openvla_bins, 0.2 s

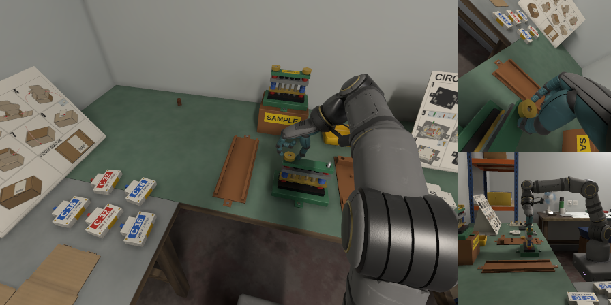R 163 6 589, 1 73 69, -95 -20 23, 20, tips 13 16 104, 12 62 105, 5 36 62. Base. Camera 1345, 0 -73 -69

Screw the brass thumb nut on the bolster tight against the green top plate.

128 128 128 129 107 109 63 128 128 128 128 128 128 128 128 128 128 128 128
